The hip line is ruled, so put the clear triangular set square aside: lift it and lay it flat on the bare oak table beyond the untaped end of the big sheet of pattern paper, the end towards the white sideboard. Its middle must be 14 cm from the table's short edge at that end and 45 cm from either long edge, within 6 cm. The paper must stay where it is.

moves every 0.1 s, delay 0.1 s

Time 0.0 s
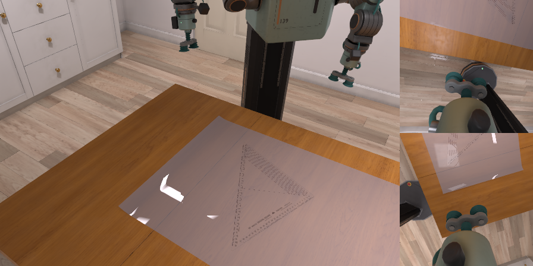C538 R497612501508598479443487419040e548524546 L615637492485599497420490559040e669549544

hold
R505502494500499501500
R514506485499498502500
R523511474498497504500
R530516466497496505500
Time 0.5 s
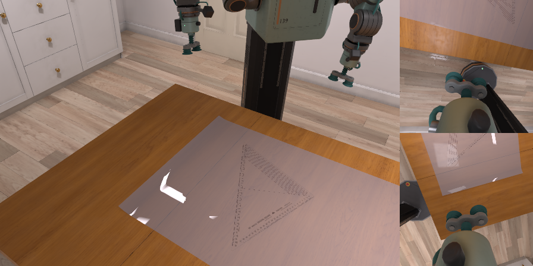C538 R502614495505597478445484418040e552526543 L615637492485599497420490559040e669549544

R533520463497496505500
R535523462496496505500e527522482
R534525462495495504500e526523482
R534527462495495504500e521522484
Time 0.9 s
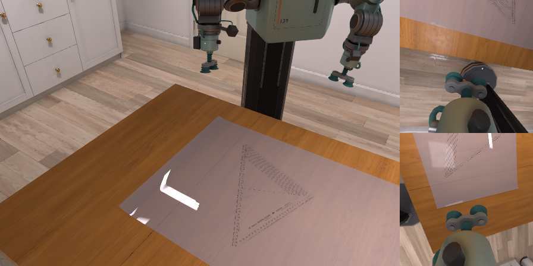C538 R516624479500596474452477415040e563534536 L615637492485599497420490559040e669549544

R533528463496495503500e511517487
R533530464496495502500e502513488
R531532465496495501500e498515485
R530533465496495500500
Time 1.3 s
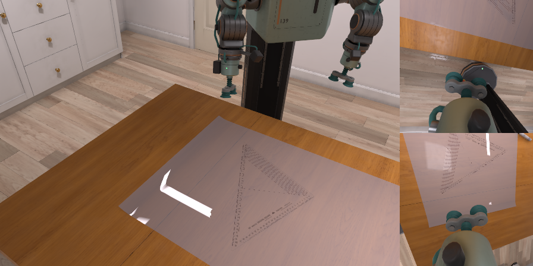C538 R530636464499595469459471413040e565541530 L615637492485599497420490559040e669549544

R529535466497495500500
R529537467498495500500
R528539469498494500500
R526541471498494500500
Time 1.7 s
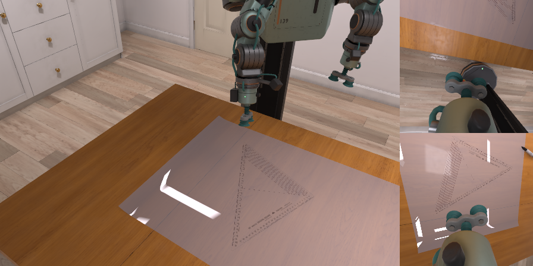C538 R542652450501594467466469411040e566554521 L615637492485599497420490559040e669549544

R523542473498495500500
R521542475498496500500e503540482
R516537481498496500500
R512530487499496500500
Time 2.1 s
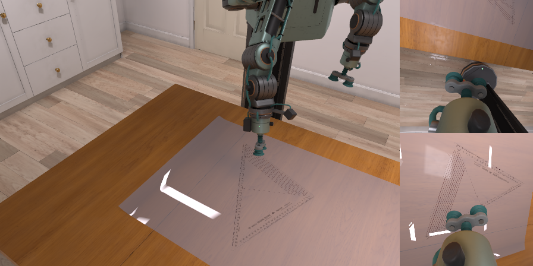C538 R551669440503594466473468409040e567570514 L615637491485599497420490559040e669549544

R507518492
hold
R500501499
hold
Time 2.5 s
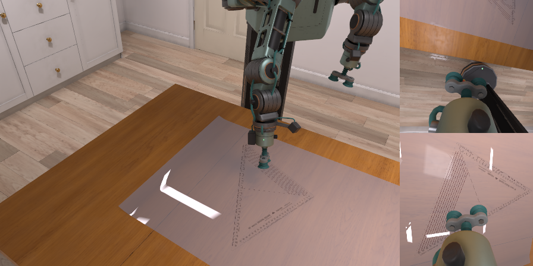C538 R553673438504594465474467409040e566574512 L615637492485599497420490559040e669549544

hold
R499504499504500501500
R500510497510500501460
R500516495515500501500
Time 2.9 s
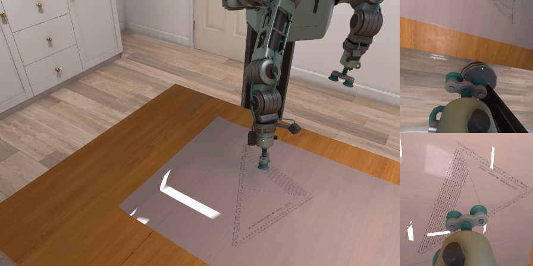C538 R553675437503596471475473407040e564577510 L615637492485599497420490559040e669549544

R499518494517500501500
R499518496517500501500
R500516497516500501500
R499513499511500501500
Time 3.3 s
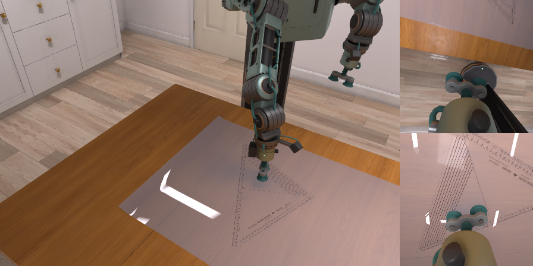C538 R553683435501600495475496403000e553591505 L615637492485599497420490559040e669549544

R498510500505500501500
R500506500
R501504500
R500503500
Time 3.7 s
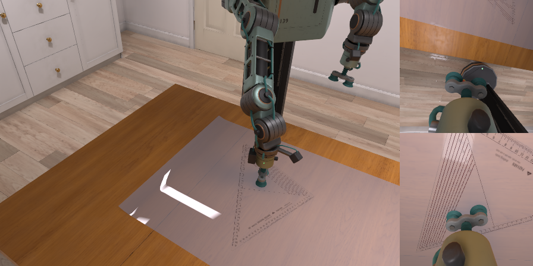C538 R553686435500600500475500403000e550597504 L615637492485599497420490559040e669549544

R500503500
R500503500
R500503501
R500504501
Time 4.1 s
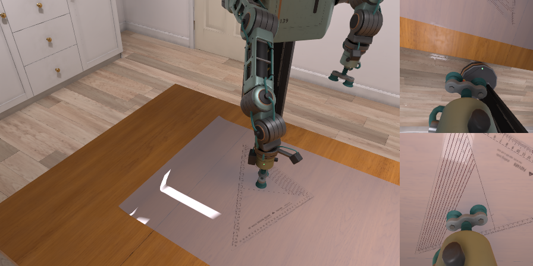C538 R553687435500600500475500403000e550597504 L615637492485599497420490559040e669549544

R500504500
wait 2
R500497500
R500489500
R500478500495500499500
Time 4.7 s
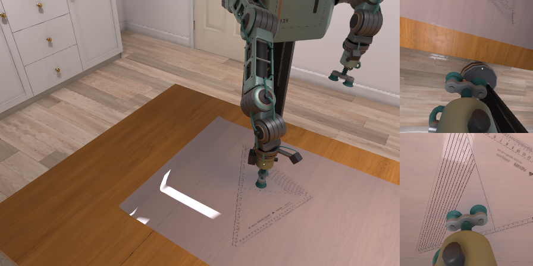C538 R553686435500600500475500403000e550596504 L615637492485599497420490559040e669549544

R500469501490500499500
R497462505487500500500e529452513
R494461508486500500500e530454516
R489465510487500500500
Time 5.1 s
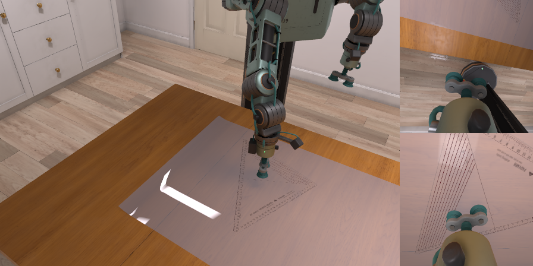C538 R552673436501599485475486404000e560577509 L615637492485599497420490559040e669549544

R488473511489500500500
R491485508494500500500
R496494503498500500500
hold
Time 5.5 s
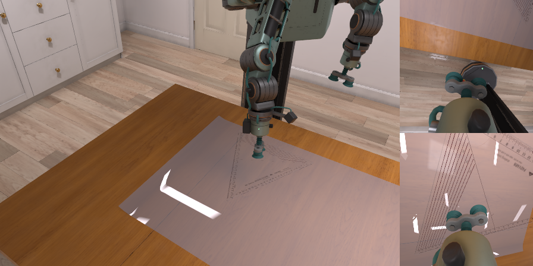C538 R548664440502596473475474407000e564568513 L615637492485599497420490559040e669549544

hold
hold
hold
R489497505499501499500
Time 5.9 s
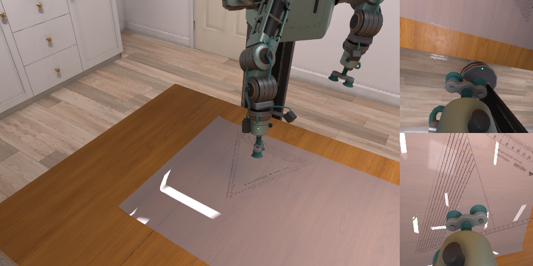C538 R548664440502596473475474407000e564568513 L615637492485599497420490559040e669549544

R476495510498503499500
R464492515497504500500
R456492518497505501500
R452492519498506502500e489489502
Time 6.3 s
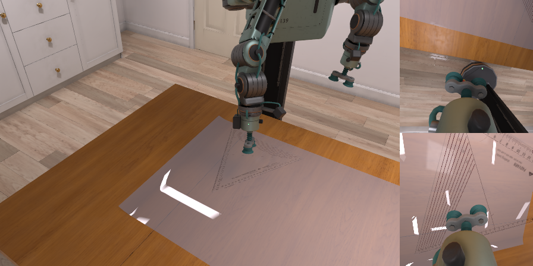C538 R537662445501595470471471409000e560563514 L615637492485599497420490559040e669549544

R450493520498507503500e488492501
R449495521498507503500e486492501
R449496521499507502500e480494499
R449497521500507502500
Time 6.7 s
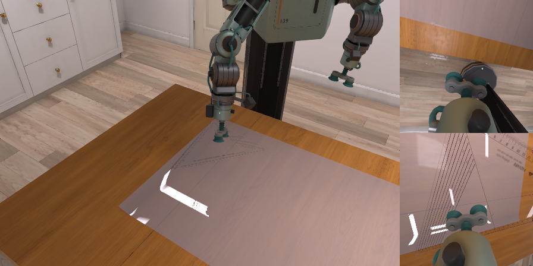C538 R516659453495594467463468413000e554560514 L615637492485599497420490559040e669549544

R449498520500507502500
R449499520500506502500
R449501521501506502500
R449503521501507502500e473504497
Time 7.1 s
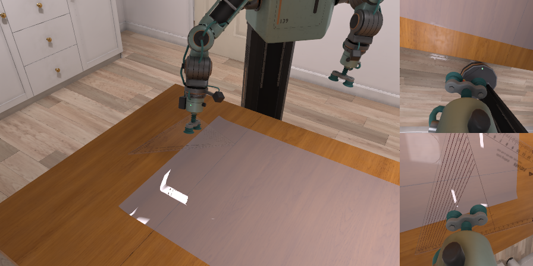C538 R495659461490594468456467417000e542559513 L615637492485599497420490559040e669549544

R449504521501507502500e472506497
R449506521501506502500e469508497
R450508521502506501500
R450512520504507500500
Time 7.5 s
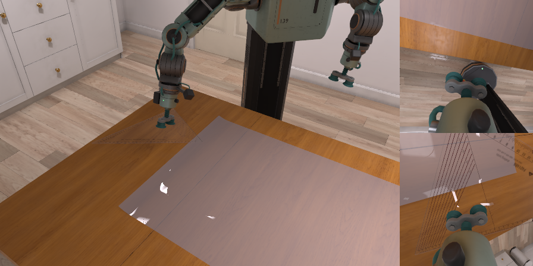C538 R474661470485595471449468420000e529562512 L615637492485599497420490559040e669549544

R451516520505507499500
R454522519506506497500
R458526517508505495500
R467529513511504493500
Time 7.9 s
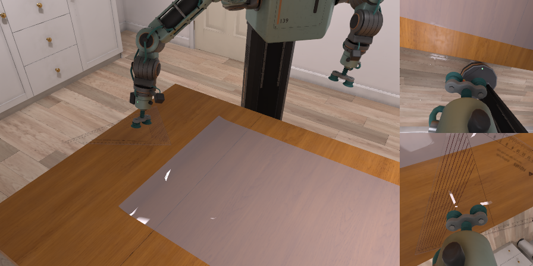C538 R454669478486597481441477423000e510570513 L615637492485599497420490559040e669549544

R477531510512503491500
R486529506510502492500
R492525504507501493500
R497518502504501496500e486524503
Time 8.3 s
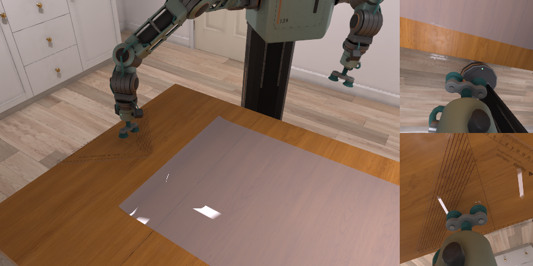C538 R445682481497600498436497423000e495584516 L615637492485599497420490559040e669549544

R499513501e495516500
R500509500
R500506500
hold
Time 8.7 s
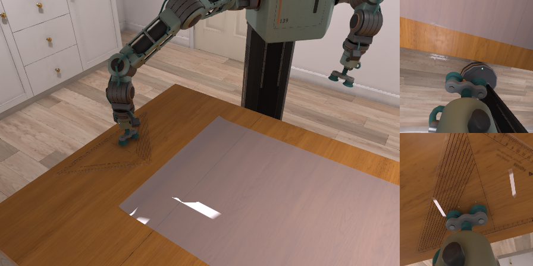C538 R444687481500600500436500423000e493588516 L615637492485599497420490559040e669549544

R500503500
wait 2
R500501500
R500500500500499500530
R500499500
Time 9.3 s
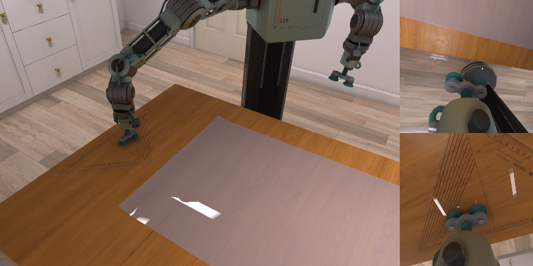C538 R444687481500600500436500423000e493588516 L615637492485599497420490559040e669549544

hold
hold
R500499500
R501494500
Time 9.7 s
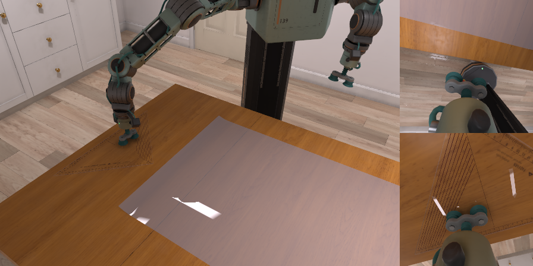C538 R444687481500600500436500423040e493588516 L615637492485599497420490559040e669549544

R501487500
R502478501498500502500
R503470504495500505500
R507463508491500508500
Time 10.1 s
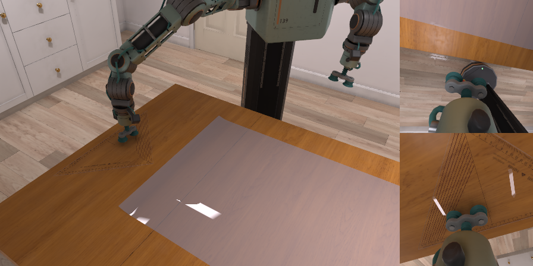C538 R445681482498600498436497423040e498580515 L615637492485599497420490559040e669549544

R511458512490500509500
R515458516490500509500e540459499
R516462519490500509500e540464501
R516470519492500508500
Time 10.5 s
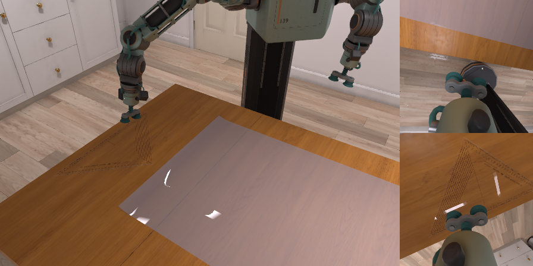C538 R450664487486597482438477425040e514562515 L615637492485599497420490559040e669549544

R513477516494500506500
R508488509
hold
hold
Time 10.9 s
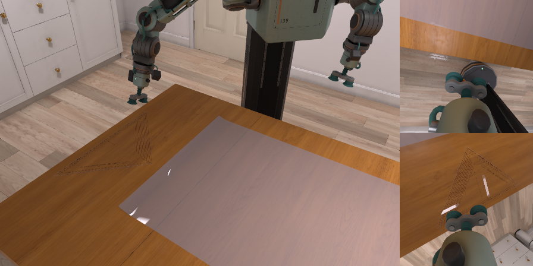C538 R454655493479594475440467427040e520556516 L615637492485599497420490559040e669549544

R499501500500500500500
hold
hold
hold
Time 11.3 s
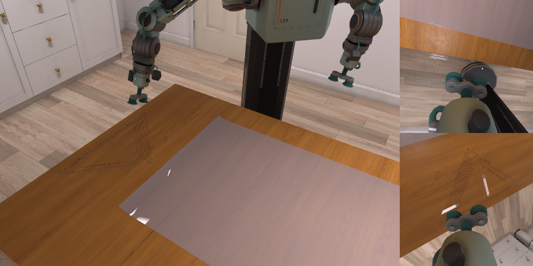C538 R454656493479594475440467427040e520556516 L615637492485599497420490559040e669549544

hold
hold
hold
R501499500
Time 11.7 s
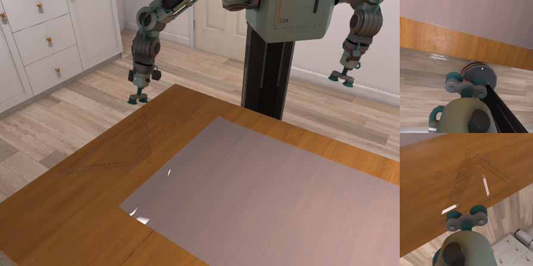C538 R454656493479594475440467427040e520556516 L615637492485599497420490559040e669549544

hold
hold
hold
hold
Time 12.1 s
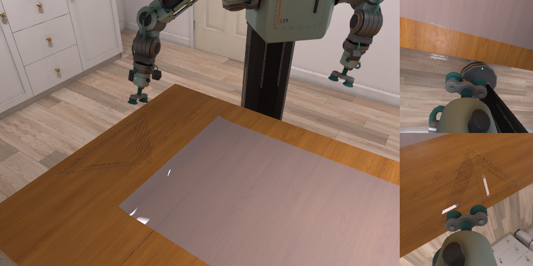C538 R454656493479594475440467427040e520556516 L615637492485599497420490559040e669549544

hold
hold
hold
hold
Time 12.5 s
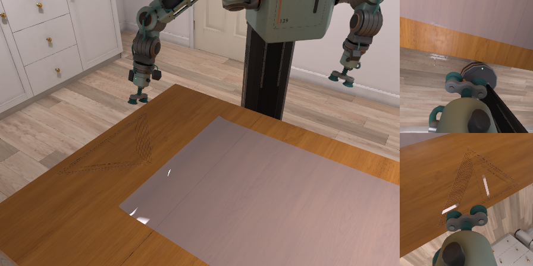C538 R454656493479594475440467427040e520556516 L615637492485599497420490559040e669549544

done
